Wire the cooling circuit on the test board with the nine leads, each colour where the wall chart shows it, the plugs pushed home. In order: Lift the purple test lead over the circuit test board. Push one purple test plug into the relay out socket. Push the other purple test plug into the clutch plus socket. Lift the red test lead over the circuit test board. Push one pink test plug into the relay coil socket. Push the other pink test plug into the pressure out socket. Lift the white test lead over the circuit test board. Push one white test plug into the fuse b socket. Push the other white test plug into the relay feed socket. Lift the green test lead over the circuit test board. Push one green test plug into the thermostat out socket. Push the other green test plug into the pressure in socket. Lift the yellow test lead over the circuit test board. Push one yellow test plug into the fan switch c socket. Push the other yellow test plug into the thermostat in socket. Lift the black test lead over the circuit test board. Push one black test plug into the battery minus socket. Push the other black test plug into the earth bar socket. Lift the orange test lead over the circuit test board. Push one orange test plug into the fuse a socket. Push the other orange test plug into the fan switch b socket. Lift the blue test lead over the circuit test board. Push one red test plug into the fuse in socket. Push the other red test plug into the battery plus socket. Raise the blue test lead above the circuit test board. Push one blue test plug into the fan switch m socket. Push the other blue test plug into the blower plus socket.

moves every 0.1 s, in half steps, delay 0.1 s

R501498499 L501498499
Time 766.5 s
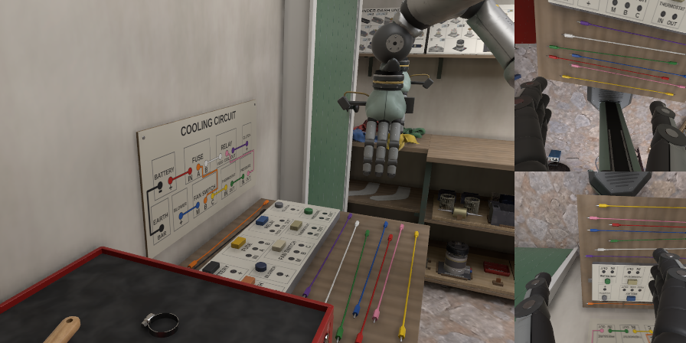C517 R597552540499600500469500405126t500425645i523574647m500574647r477574647e661468579 L566557457500600500531500595126t500576645i523426647m500426647r477426647e591468389

Ri500503499r500503499
Ri500511495r500511495
Ri500517491r500517491
Ri500519489r500519489
Ri500516489r500516489
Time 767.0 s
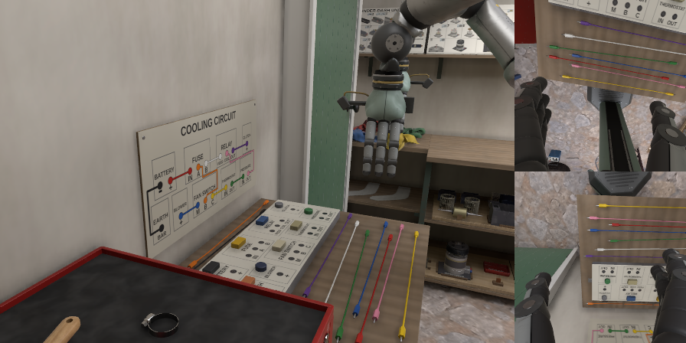C517 R597552540499600500469500405126t500425645i523586641m500574647r477586641e661468579 L566557457500600500531500595126t500576645i523426647m500426647r477426647e591468389

Ri500512491r500512491
Ri500508493r500508493
Ri500505496r500505496
hold
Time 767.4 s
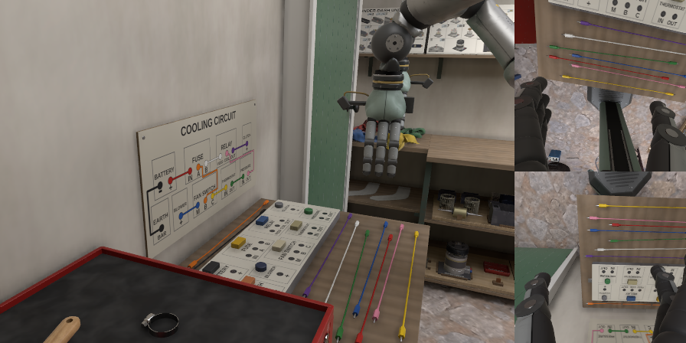C517 R597552540499600500469500405126t500424645i523601630m500574647r477601630e661468579 L566557457500600500531500595126t500576645i523426647m500426647r477426647e591468389

Li500498499r500498499
Li500490495r500490495
Li500486493r500486493
Li500480489r500480489
Li500485491r500485491
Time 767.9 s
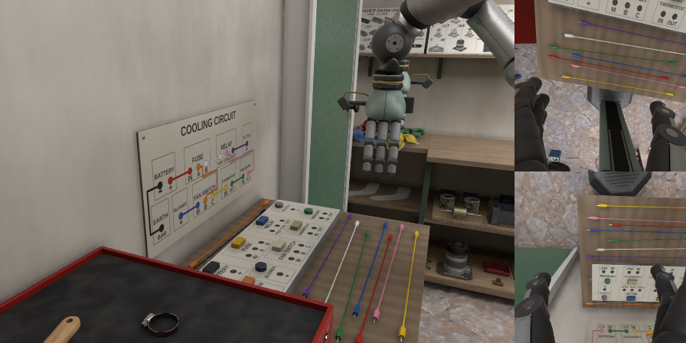C517 R597552540499600500469500405126t500424645i523603629m500574647r477603629e661468579 L566557457500600500531500595126t500576645i523418643m500426647r477418643e591468389

Li500487491r500487491
Li500491493r500491493
hold
hold
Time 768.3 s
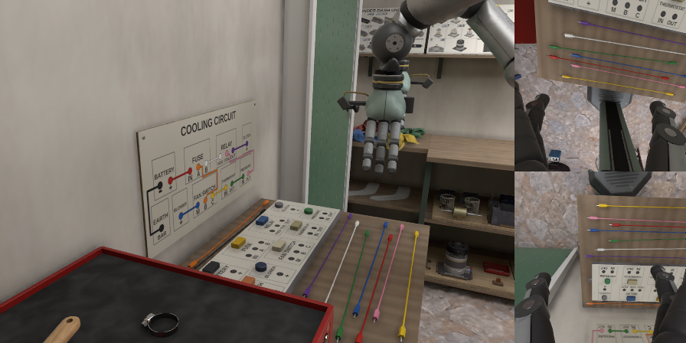C517 R597552540499600500469500405126t500424645i523603629m500574647r477603629e661468579 L566557457500600500531500595126t500576645i523400631m500426647r477400631e591468389

B504500500
B515501500
R500500500 B527502501
L493504502 B536503501
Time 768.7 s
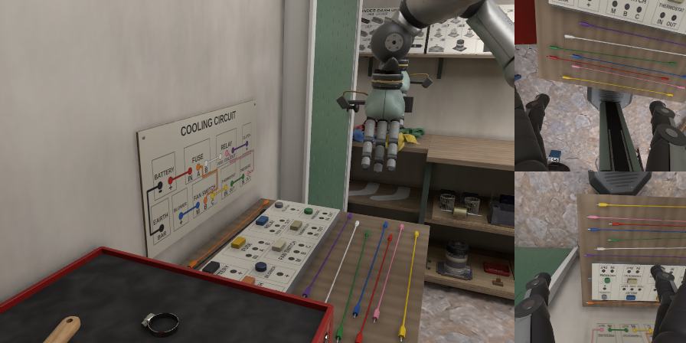C517 R595552541499600500469499405126t500424645i523603629m500574647r477603629e659468580 L565557457500600500531500595126t500576645i523398630m500426647r477398630e589468389

B536503501
B530502501
B519501500
hold
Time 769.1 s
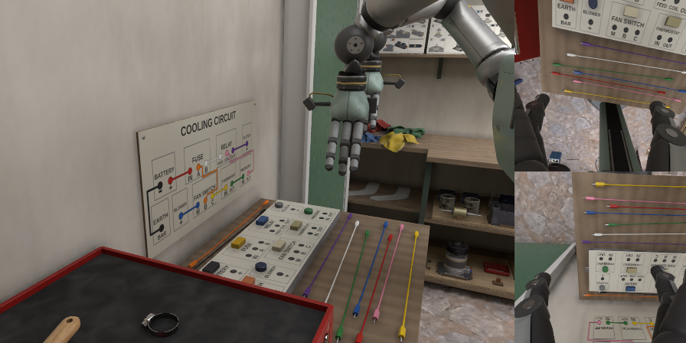C517 R578553545500600500470500405126t500424645i523603629m500574647r477603629e644468583 L547558461501600500531500595126t500576645i523398630m500426647r477398630e575468393

hold
hold
hold
hold
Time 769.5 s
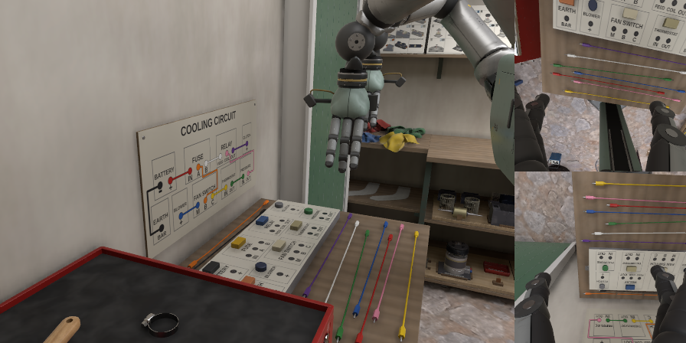C517 R580552544499600500470499405126t500424645i523603629m500574647r477603629e643468584 L549557461500600500531500595126t500576645i523398630m500426647r477398630e574468392

hold
hold
hold
hold
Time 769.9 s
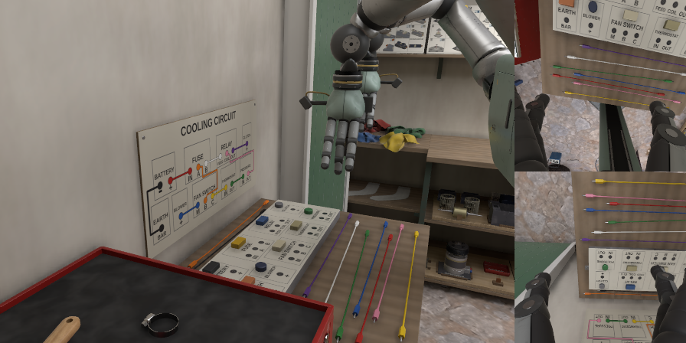C517 R577553545500600500470500405126t500424645i523603629m500574647r477603629e642468584 L547558461501600500531500595126t500576645i523398630m500426647r477398630e573468393

hold
R490522488499496501500t500503500m500497500 L493504499503488497500t500497500m500503500
R479548475500492503500t500507500m500494500 L483508498505478494500t500494500m500507500
R471570464499488504500t500509500m500491500 L480510495505472491500t500491500m500509500
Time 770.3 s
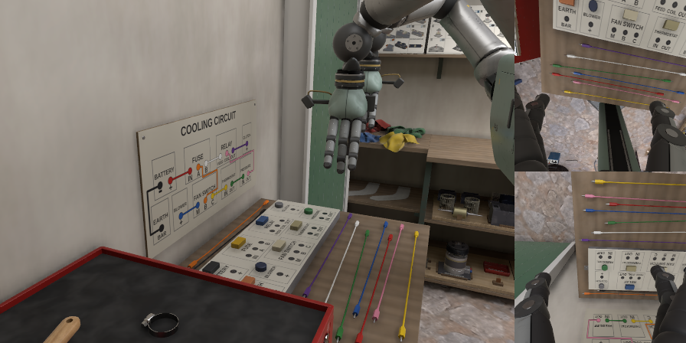C517 R578554544499600499471499404126t500425645i523603629m500573647r477603629e641468584 L548558461501600501527499596126t500575645i523398630m500427647r477398630e573468393

R466580457497486506500t500510500m500490500 L479508494505468491500t500490500m500510500
R466584454499486507500t500509500m500490500e434530482 L480508495507466493500t500490500m500510500
R466584454499486507500t500508499m500490499e433530475 L483508495507466493500t500492500m500511500
R469584457499486507500t500507499m500489499e433538478 L481508493508466491500t500494500m500511500
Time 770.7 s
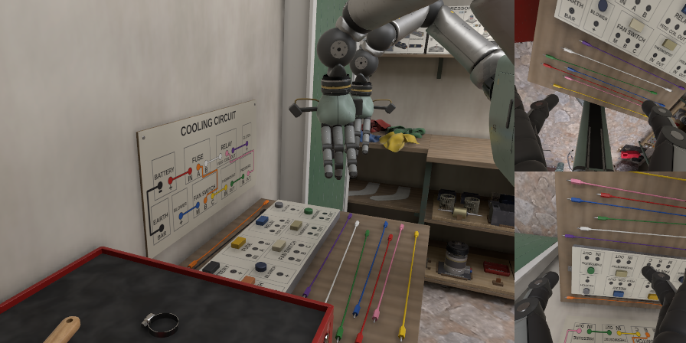C517 R570571535496600499480498402106t500437646i523603629m500561647r477603629e628474581 L543560461507600506504494600106t500564646i523398630m500439647r477398630e570473390

R471588461497486506500t500506500m500489500e434546479 L480510495508466491500t500494499m500511499
R474592467497488506500t500507500m500489499e440550479 L480510498507466493500t500494499m500511500
R478596471499492504500t500507500m500489495e441556481 L480510498507466493500t500493499m500511500
R487598479499494504500t500508500m500489490e447560483 L481508496508466491500t500492500m500511500
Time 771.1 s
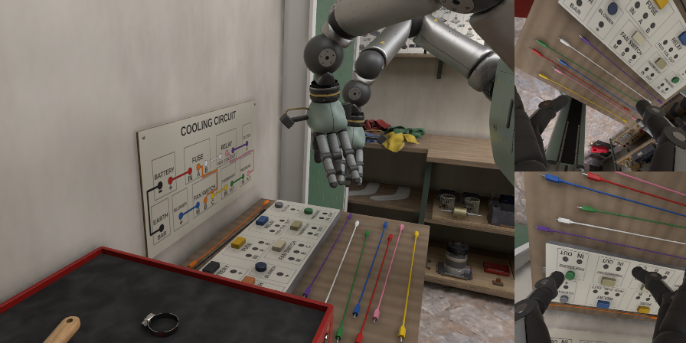C517 R563591527493600497490496401086t500444645i523603629m500547646r477603629e614483576 L538562460511598514478489597086t500556645i523398630m500453646r477398630e567478386

R494596489499496504500t500509499m500490486e457564493 L483508495507468490500t500491500m500512500
R498588496t500509496m500496493e466576504 L481508496505468491500t500491500m500512500
R501580501t500509493m500496494e475574509 L480508498507466493500t500491500m500512500
R503566503t500509490 L480508498507466493500t500491500m500512500
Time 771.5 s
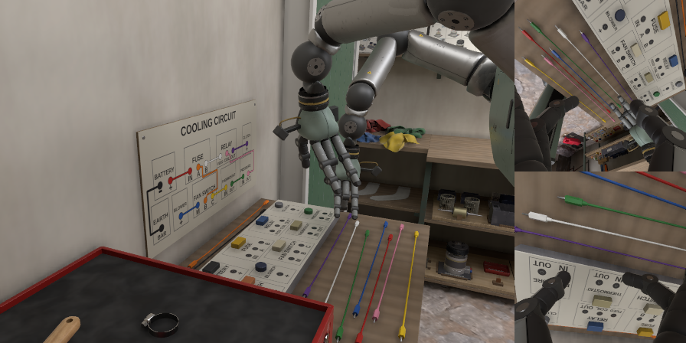C517 R560612523491600496493496400063t500453644i523603629m500534634r477603629e604497574 L533565459513597522453487587063t500547645i523398630m500466647r477398630e566483382

R503548500t500509488 L481508496507466493500t500491500m500507500
R503526500t500504494m500499499 L483510495507466493500t500490500m500505500
R503506500t500502496 L483510495508468491500t500489500m500504500
Rt500501497 L481508496508468491500t500488500
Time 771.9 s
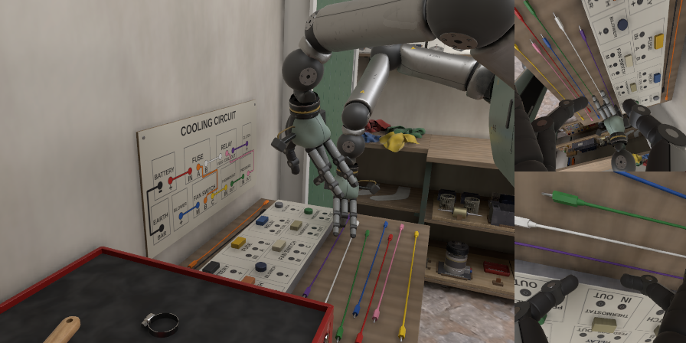C517 R560623523491600496493496400049t500465632i523603629m500531631r477603629e601506575 L529567459512595530431486571043t500538645i523398630m500477647r477398630e565489377

Rt500503497 L481508496507466493500t500488500
Rt500500502i500499501m500496499r500499501 L481508496507466493500t500497499i500499499m500506498
Rt500499502i500500501m500500499r500500501 L483510498507466490500t500491497i500502501m500516494r500502501
Rt500500501m500498500 L481510496505466491500t500497500i500499499m500499500r500499499e500516489
